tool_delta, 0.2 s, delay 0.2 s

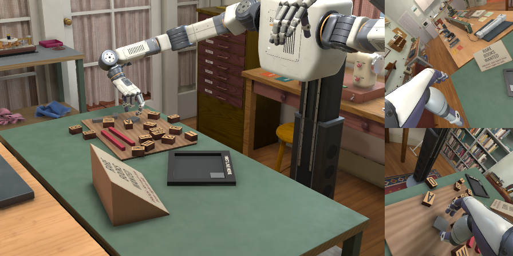R -235 687 1898, 0 100 0, 84 0 -55, 46, tips 15 16 124, 24 77 125, 7 77 125, -10 40 66, -21 39 59. L 245 244 1220, 0 100 0, 80 0 60, 96, tips 15 12 123, 21 -106 124, 4 -106 125, -13 -107 122, -28 -104 102. Base. Camera 744, 0 37 93, 100 -1 0

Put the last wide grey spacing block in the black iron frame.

R500500527500500499500t500500500i500500500m500500500r500500500l500500500 L500500500 B500500500
